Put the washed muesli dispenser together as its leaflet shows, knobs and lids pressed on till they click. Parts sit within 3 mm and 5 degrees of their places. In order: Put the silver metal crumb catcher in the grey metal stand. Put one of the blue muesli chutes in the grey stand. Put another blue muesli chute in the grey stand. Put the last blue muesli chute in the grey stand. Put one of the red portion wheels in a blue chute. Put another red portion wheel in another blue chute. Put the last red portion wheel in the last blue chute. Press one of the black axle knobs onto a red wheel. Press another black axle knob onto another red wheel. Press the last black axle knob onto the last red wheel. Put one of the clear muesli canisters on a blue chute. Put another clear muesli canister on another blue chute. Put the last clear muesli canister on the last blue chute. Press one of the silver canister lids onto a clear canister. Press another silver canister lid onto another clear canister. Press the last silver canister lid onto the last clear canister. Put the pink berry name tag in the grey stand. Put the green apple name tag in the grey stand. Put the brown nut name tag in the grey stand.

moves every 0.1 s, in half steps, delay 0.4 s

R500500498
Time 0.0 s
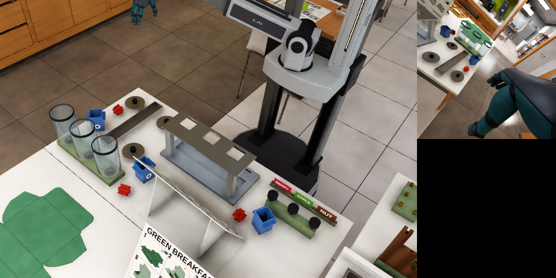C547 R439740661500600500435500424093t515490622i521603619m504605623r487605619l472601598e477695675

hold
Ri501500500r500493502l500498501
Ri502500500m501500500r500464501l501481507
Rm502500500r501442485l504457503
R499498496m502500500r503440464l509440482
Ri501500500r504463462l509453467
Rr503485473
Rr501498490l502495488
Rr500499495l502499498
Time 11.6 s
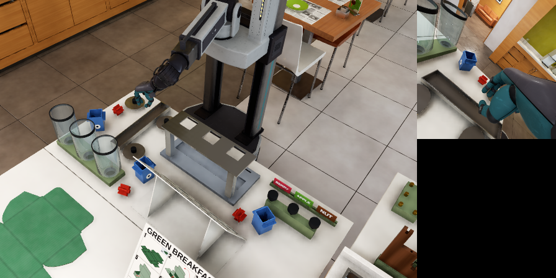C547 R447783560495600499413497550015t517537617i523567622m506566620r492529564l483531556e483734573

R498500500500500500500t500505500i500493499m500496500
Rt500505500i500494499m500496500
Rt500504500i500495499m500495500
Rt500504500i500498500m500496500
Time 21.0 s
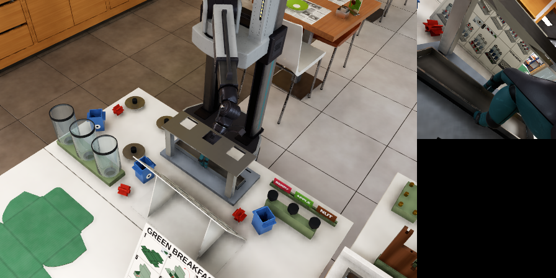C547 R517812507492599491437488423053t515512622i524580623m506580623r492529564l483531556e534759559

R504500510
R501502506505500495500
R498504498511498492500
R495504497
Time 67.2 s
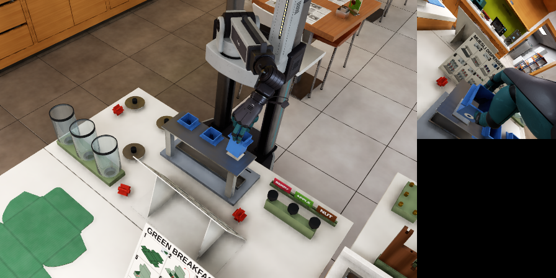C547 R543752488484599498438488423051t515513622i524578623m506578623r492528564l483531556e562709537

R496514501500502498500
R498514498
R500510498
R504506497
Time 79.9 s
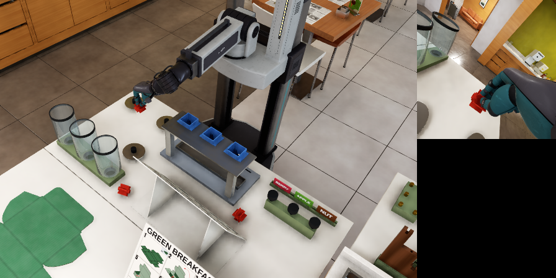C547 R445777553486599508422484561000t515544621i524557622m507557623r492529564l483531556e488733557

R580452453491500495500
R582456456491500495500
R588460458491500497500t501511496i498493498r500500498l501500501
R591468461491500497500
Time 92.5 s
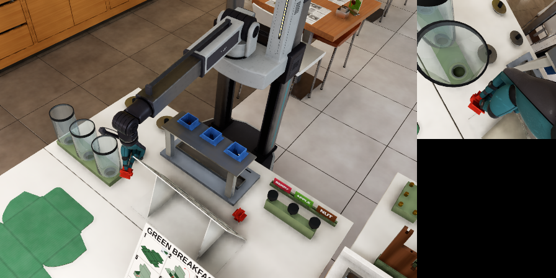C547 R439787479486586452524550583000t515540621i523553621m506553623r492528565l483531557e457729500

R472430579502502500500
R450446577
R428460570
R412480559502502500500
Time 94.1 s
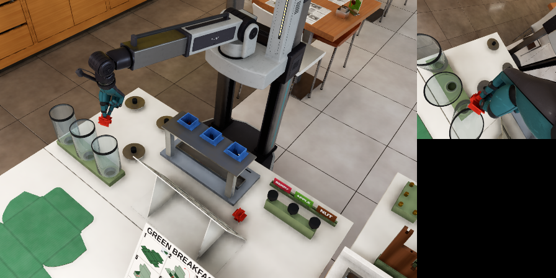C547 R416756514483587453527550582000t515540621i523553621m506553623r492529564l483531557e438703531

hold
B500502500
B499506500
B497511500
B495517500
B493523500
B491529500
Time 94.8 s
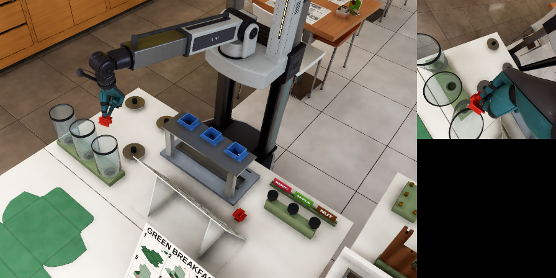C547 R417756514483587453527550582000t515540621i523553621m506553623r492529564l483531556e439703530

B490535500
B488540500
R502500498 B487544500
B486548500
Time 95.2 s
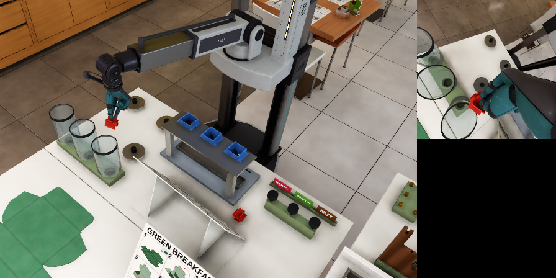C547 R423756511484587453527550582000t515540621i523553621m506553623r492529564l483531556e445703528

B485553500
B484555500
B483557500
B482560500
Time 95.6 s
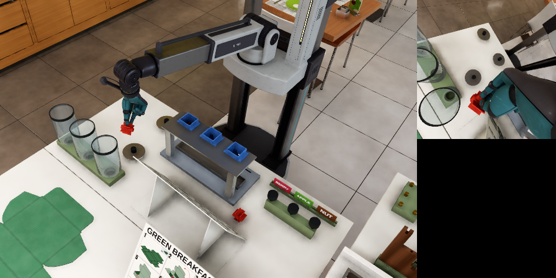C547 R441756504484587453527550582000t515540621i523553621m506553623r492529564l483531556e461703521

B482562500
B482561500
B482562500
B482562500
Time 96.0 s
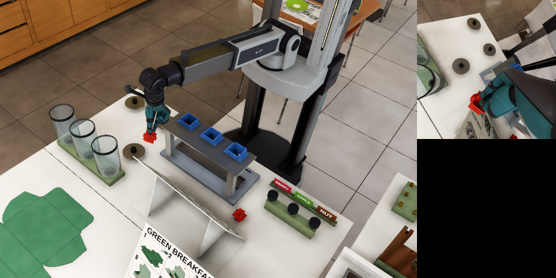C547 R464757494483587453527550582000t515540621i523553621m506553623r492529564l483531556e483703512

B482562500
B482559500
B483556500
B485553500
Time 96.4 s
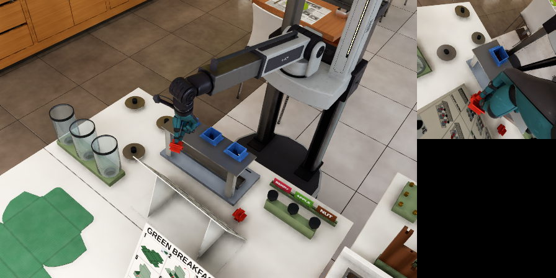C547 R489756483483587453527550582000t515540621i523553621m506553623r492529564l483531556e508703501

B486551500
B486547500
B487541500
B489537500
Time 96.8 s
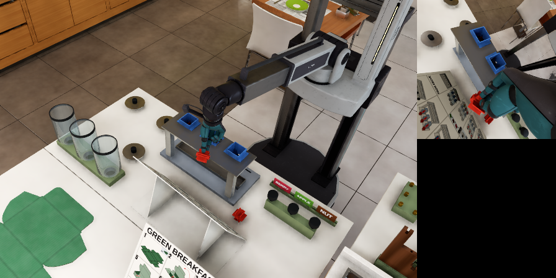C547 R513756473483587453527550582000t515540621i523553621m506553623r492529564l483531556e532703491

B491531500
B493526500
B494520500
B496514500
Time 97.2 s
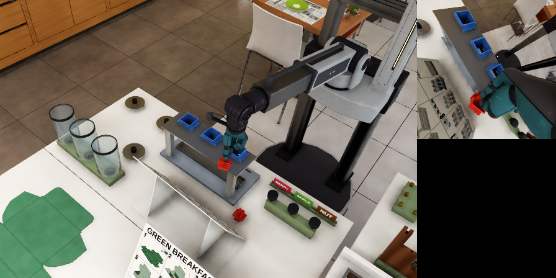C547 R531756466483587453527550582000t515540621i523553621m506553623r492529564l483531556e551703483

B498508500
hold
hold
hold
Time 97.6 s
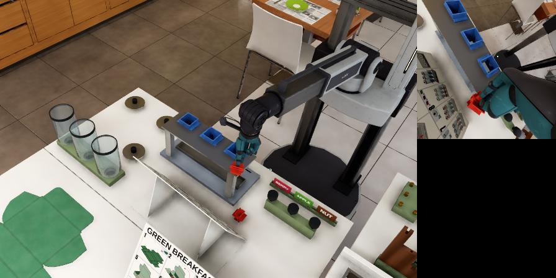C547 R540756462483587453527550582000t515540621i523553621m506553623r492529564l483531556e562703478

hold
R495496507502492502500
R491492518507484505500
R483488531509476507500
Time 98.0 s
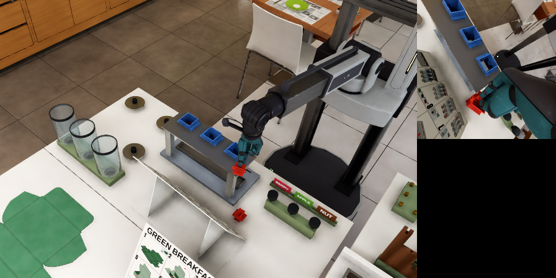C547 R542756461483587453527550582000t515540621i523553621m506553623r492529564l483531556e563703477

R478484542511470508500
R473484549514466510500
R474484551516466510500
R472486553516466510500
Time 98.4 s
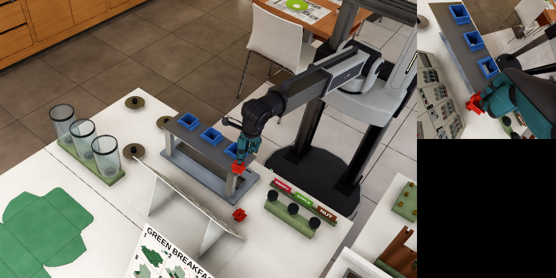C547 R540755463485588454519548586000t515540621i523553621m506553623r492529564l483531556e564702478

R472490555516466510500
R472492555515464508500
R472494555515466508500
R472496555516466510500
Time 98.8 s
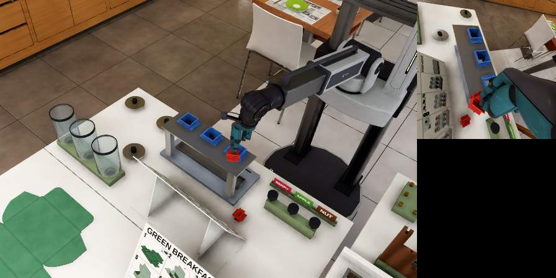C547 R535752474490591460494540592000t515540621i523553621m506553623r492529564l483531556e564700484

R474496555516466510500
R474498555516466510500
R474502553516466510500
R474504551518466509500
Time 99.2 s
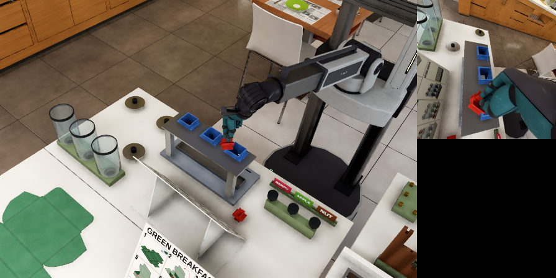C547 R531751484494594467472530591000t515540621i523553621m506553623r492529564l483531556e564700492

R473506549517468507500
R477512546517468507500
R479518544518468509500
R485526531513476508500t500514495i500496499m499491496
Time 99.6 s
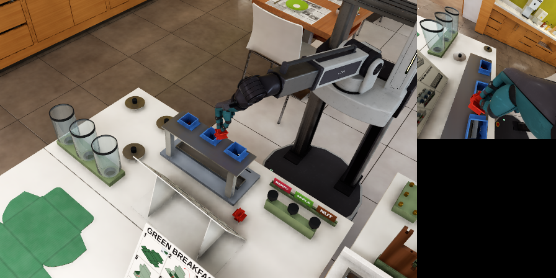C547 R525750498495597478445516582000t515540621i523553621m506553623r492529564l483531556e565702501

R490528516509484505500
R495520507505492503500
hold
hold
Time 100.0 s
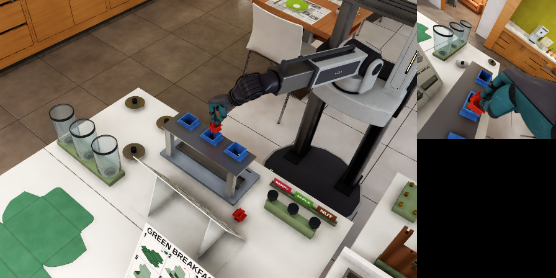C547 R520753507494599488429504570000t515540621i523553621m506553623r492529564l483531556e566706510

hold
R496512499502498498500
R492522499504496497500
R491526497
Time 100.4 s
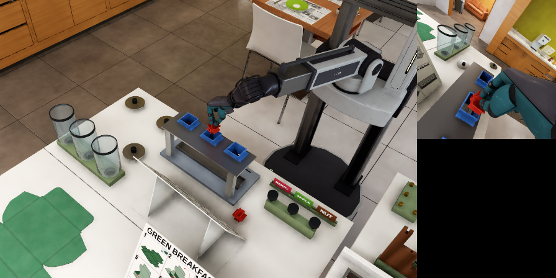C547 R519757509492599491423500564000t514540622i524553621m506553623r492529564l483531556e567711512

R495526497t501515494
R497520496
R500512498
R502506502
R503504506
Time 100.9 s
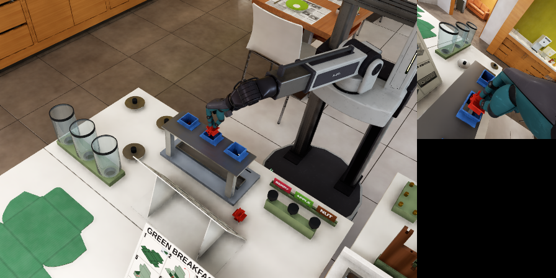C547 R518760509494600493422500563000t514540622i524553621m506553623r492529564l483531556e566713512

R501504504504500497500
R498508498507500495500
R495510495511500490500
R493508493513500490500
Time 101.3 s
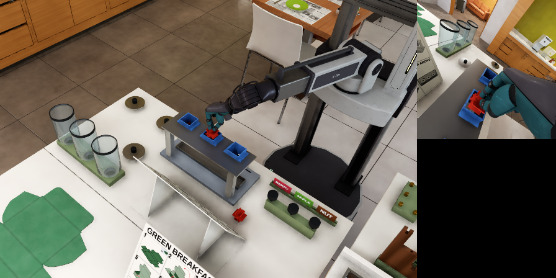C547 R518763509493600493422500563000t515540622i524554621m506553623r492529564l483531556e566716512

R493504495509500492500
R497502496
hold
hold
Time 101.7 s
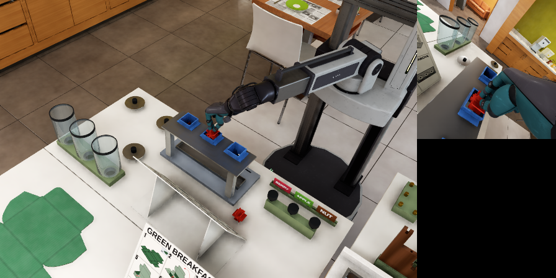C547 R518765509497600497422500563000t515540622i524554621m506553623r492529564l483531556e564717510

R498518500
R496534499
R498538498
R500532498
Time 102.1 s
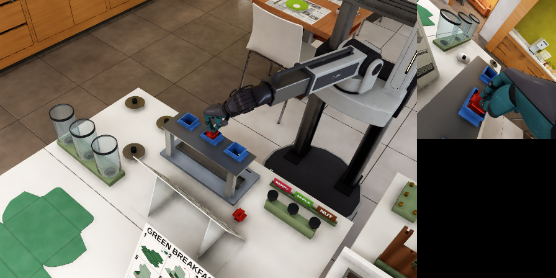C547 R518765509500600501422500563000t515540622i524554621m506553623r492529564l483531556e562717507

hold
R498506498
hold
R500500500
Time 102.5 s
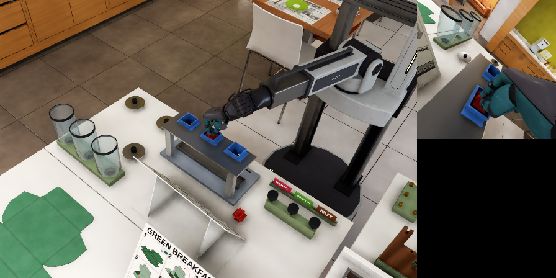C547 R517771508500600501422500563000t515540622i524554621m506553623r492529564l483531556e562722507

Rt502515493
hold
Rt501507497i499498499m500495498r500500499
Rt499500500i500499500m499500500r500500501
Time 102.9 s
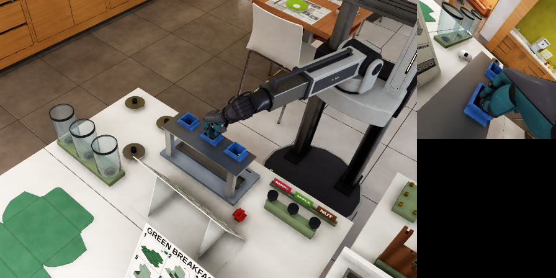C547 R518773508500600501422500563000t515540622i524554621m506553623r492529564l483531556e562724507

R498498500t500499500i500501500m500501500r499500500
Rr500500499
Rt500500499i500501501m500501500r500500499
R500498498t500499500i500501501m500501500
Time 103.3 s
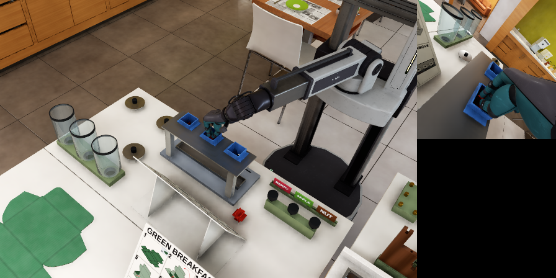C547 R518773508500600501422500563000t515539622i524554621m506553623r493529564l483531556e562724507

R500494498t500495500i500505501m500506499r500500501l500500501
R498490500t500494500i500507501m500508499r499500503l499500505
R498486500t500496500m500505500r499499506l500499507
R500480500t500499500m500502500r499501508l500501507
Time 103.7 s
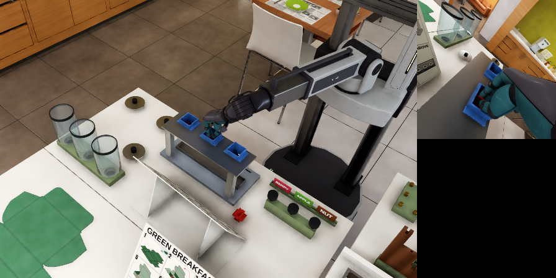C547 R518773508500600501422500563002t515538622i524555621m506555624r493529565l483531556e562723507

R500474498r500502506l500501504
R500470498r500502505l500501503
R498474500l500501502
R498486500t500501500r500501503l500501506
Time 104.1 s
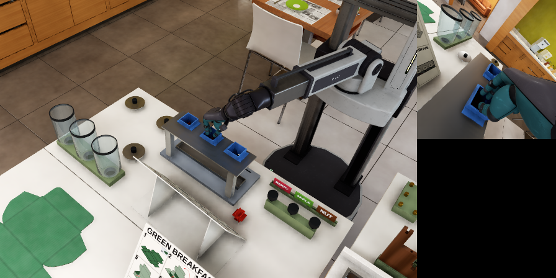C547 R518770508500600501422500563014t515533622i524562623m506562623r492528570l483530562e562722507

hold
hold
R509492482502500500500
R522484462505500503500
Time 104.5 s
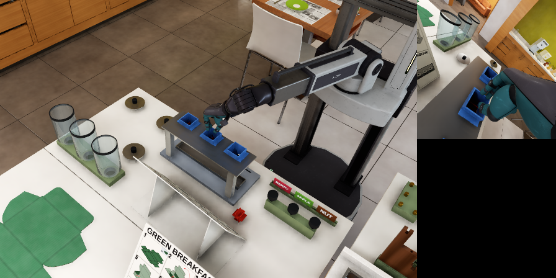C547 R518764508500600501422500563014t515533622i524562623m506562623r492531576l482532566e562717507

R541484437505500505500
R552490421505500505500
R557496412505500505500
R558500408505500507500
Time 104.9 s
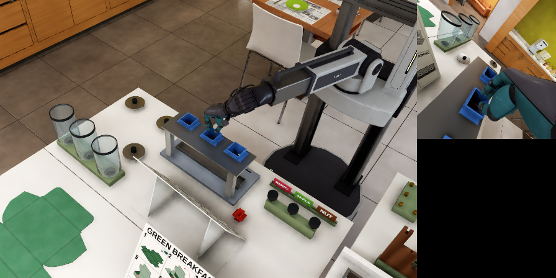C547 R519763506500600502422499563013t515534622i524562623m506562623r492531578l482532570e562716506

R560504405505500507500
R556510408505500505500
R554516406505500505500
R550522407505500507500
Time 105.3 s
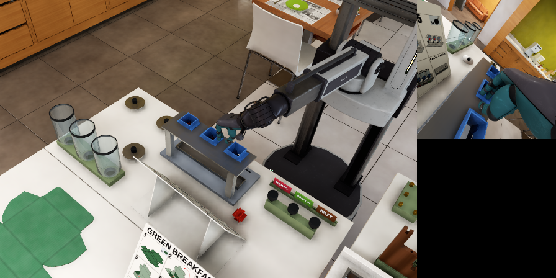C547 R530761490495600506422493563013t515534622i524562623m506562623r492531578l482532570e572715492

R546532408505498507500
R540544411505498507500
R531558418503500506500
R525574429503500506500
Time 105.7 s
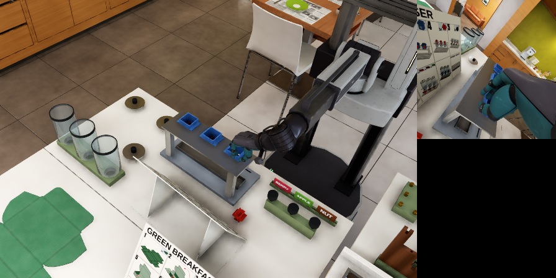C547 R542764470490599510423486562013t515534622i524562623m506562623r492531578l482532570e584719473

R515588441503500506500
R507596454503498506500
R501600467501498504500
R497600480501500504500
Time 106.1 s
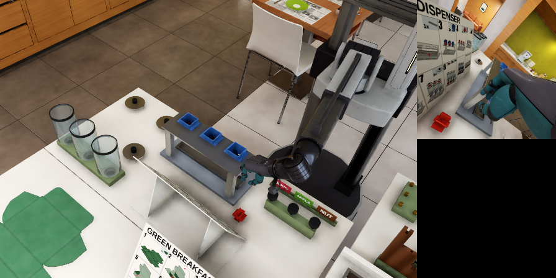C547 R550774452484598513424479561013t515534622i524562623m506562623r492531578l482532570e593728454

R494586491500500502500
R493564497
R496534503
R498510502500500500500
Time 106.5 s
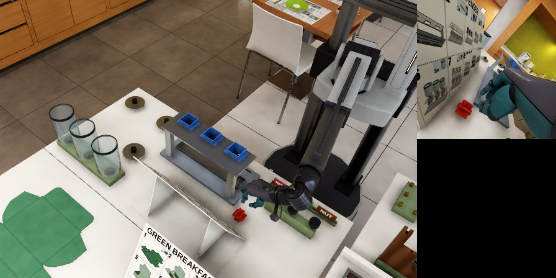C547 R551794443480597516424475560013t515534622i524562623m506562623r492531578l482532570e596747444

hold
hold
hold
hold
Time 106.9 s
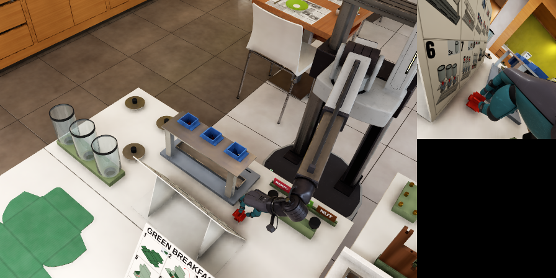C547 R551806443479597516425474560013t515534622i524562623m506562623r492531578l482532570e596759442

R496500501
hold
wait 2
R498510502500498500500
R496522503500496500500
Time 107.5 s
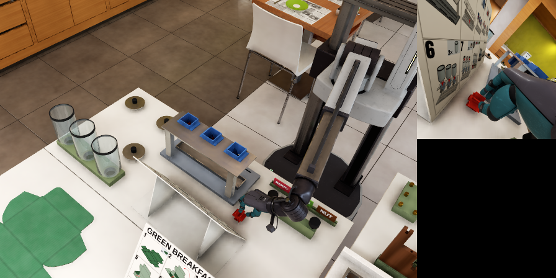C547 R551806443479596516425474560013t515534622i524562623m506562623r492531578l482532570e596760442

R496528503
R496526503
R496516503
hold
hold
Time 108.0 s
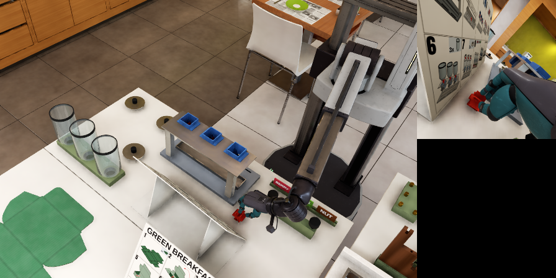C547 R550808443479596516424474559013t515534622i524562623m506562623r492531578l482532570e596762443

hold
Rt500503500i500496499m500497500
Rt500505500i500495499m500495500
hold
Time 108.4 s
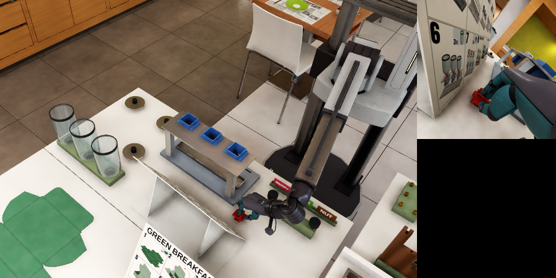C547 R550811443479596516424474559013t515534622i524562623m506562623r492531578l482532570e596765443

Rt500504500i500499500m500495500
Rt500504500i500498499m500495500
Rt500504500i500495499m500499500
Rt500499500i500497499m500501500
Rt500502499i500508501m500498499
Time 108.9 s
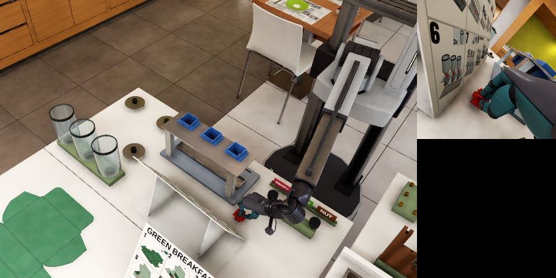C547 R550811443479596516424474559004t515538622i524557622m506557623r492531578l482532570e596765443

Rt501508497i499506501m500494498r500500499
Rt502513495i499501500m500492497r500499496l501499497
Rt502515494i499495499m499491496l501499496
Rr500499496l502499496
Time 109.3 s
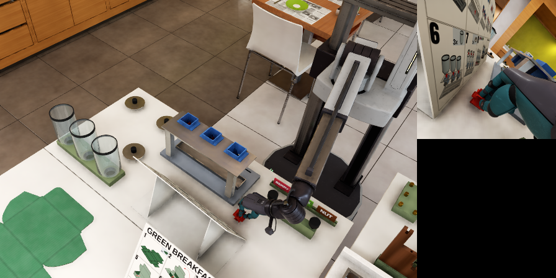C547 R550811443479596516424474559003t515538623i524555621m506556623r492531578l482532570e596765443

Rt500513495r500499496l502499496
Rr500499496l501499496
Rt500513494i499496499r500499496l501499496
Rr500499496l501500497
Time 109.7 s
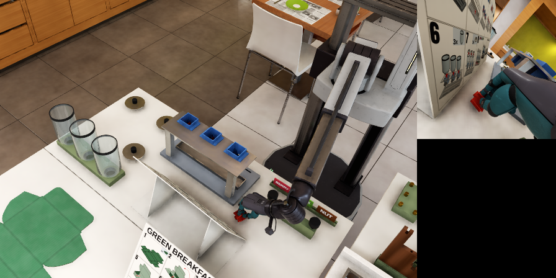C547 R550811443479596516424474559000t516542621i524560622m506554623r492531575l483531567e596765443

Rr500499496l500500497
R498490500
R498470500r500499496
R501444504498500498500t500512495r500500496l500501499
R504420510495500497500
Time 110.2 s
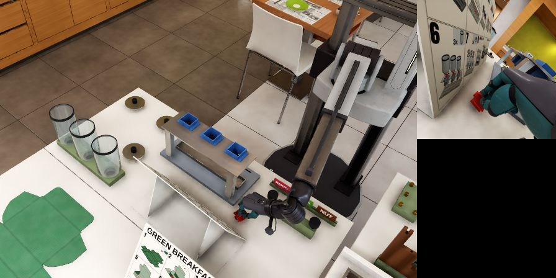C547 R550811443479596516424474559000t515543621i523560622m506554623r492529570l484530561e596765443

R507406519495502497500
R509398529493502495500t500511496r500500497l500501499
R512398535493500495500
R513396541493500495500
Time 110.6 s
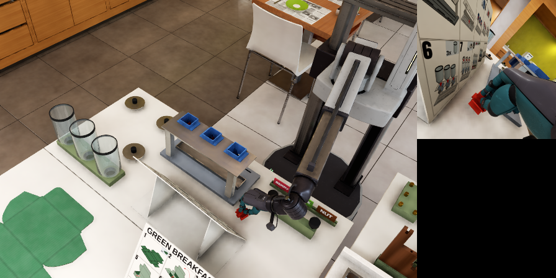C547 R550803444480597515423475559000t515543621i523560622m506554623r492528566l483530558e596759444

R511402543493502495500
R506404550491502493500
R499410557491502493500
R489418569491502493500
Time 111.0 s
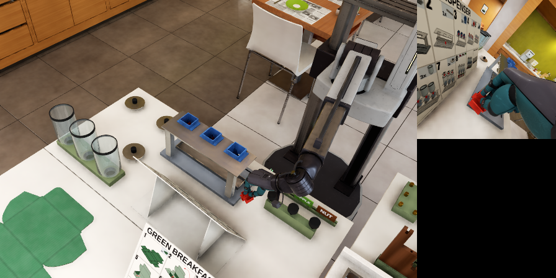C547 R553782449483598510423480561000t515543621i523560622m506554623r492529564l483531556e597739451

R478434578491500493500
R468454590489500496500
R461474595489500496500
R455490596489500496500
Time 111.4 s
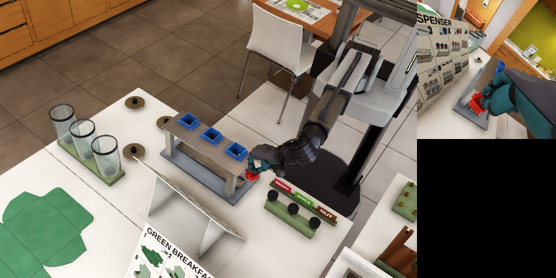C547 R554762460487599503423488563000t515543621i523560622m506555623r492529564l483531556e598720463

R457506584491500497500
R467520560494500499500
R481520531
R492510511500500500500t499510495m500490495
